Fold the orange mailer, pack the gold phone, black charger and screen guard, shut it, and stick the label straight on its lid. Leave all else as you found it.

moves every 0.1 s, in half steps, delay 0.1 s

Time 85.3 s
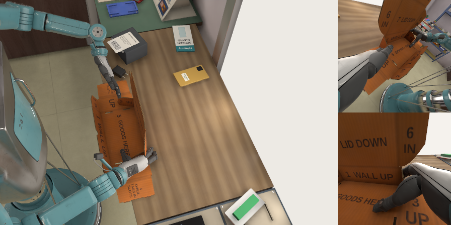C557 R486765380501567574598485513089t529493624i520597626m504597625e405730298 L441754439451544425414464535030t555396574i523355593m504347602e377705483

Rt487507501i501500500 L502512461i501501500
Rt486506501 L509508461499498497500
Ri501501500 L517506461496496499500i502501502
Rt486505501m500501500 L522504465496496499500i503501502
Rt486504501 L528504471496496499500i502501504
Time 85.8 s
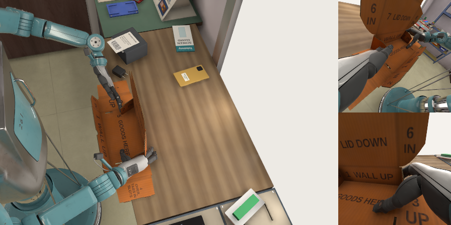C557 R486765380501567574598485513090t529492624i521598626m504596625e405730298 L443757428454546424412468534030t555396574i525356593m504347602e376708480

L533504477496496499500
L537502483i500502504
Ri500500499 L535502490498500499500i500500501
Rt486504501 L501502504500500500500
Ri500501500 L465498518504502501500
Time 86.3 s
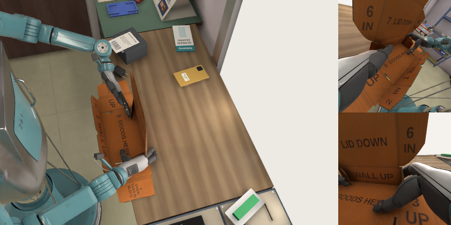C557 R486765380501567574598485512091t529492623i521598626m504597625e405730298 L451757424456545422411470533029t555396574i526357598m504347602e382712475

Rt486504501 L451498534506504502500e463474530
L455494548504506501500
L455486559500502500500
L448476563496500499500
L433478562499498491500
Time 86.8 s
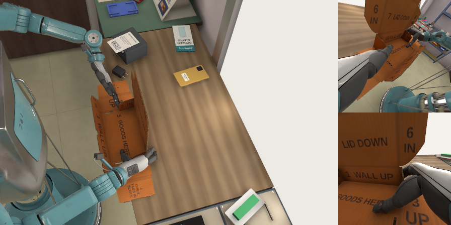C557 R487765381501567575598485512092t529491623i521601625m504597625e405729298 L439755435454547424412469535029t555396574i526356597m504347602e373706482

L419486555499498483500
L410504542504500474500
L409520527509502467500
L408534510513504466500
L413540494512504470500
